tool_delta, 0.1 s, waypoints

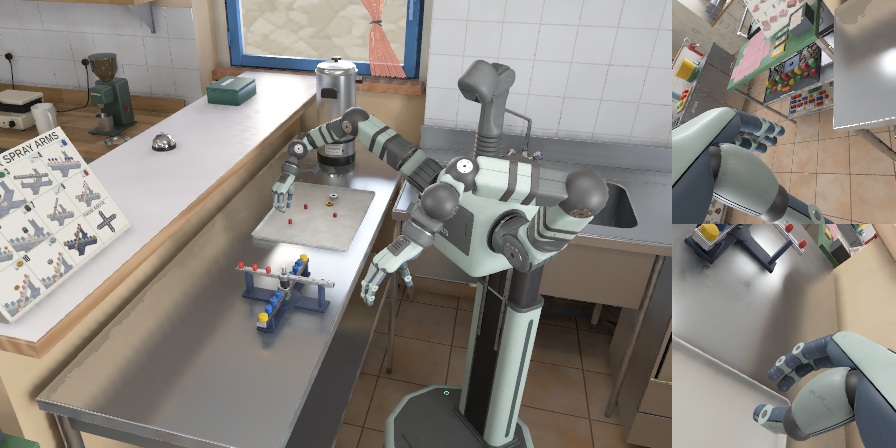R -175 892 1717, 0 100 0, -56 0 -83, 22, tips 12 22 105, 20 57 105, 5 57 105, -9 34 55. L 101 650 905, 0 100 0, 90 0 43, 81, tips 13 10 103, 18 -89 104, 3 -89 105, -11 -90 102. Base. Camera 1005, 0 49 87, 100 0 0

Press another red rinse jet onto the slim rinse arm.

R462435535500500499501t500500500i500500500m500500500r500500500 L499500500 B500500500
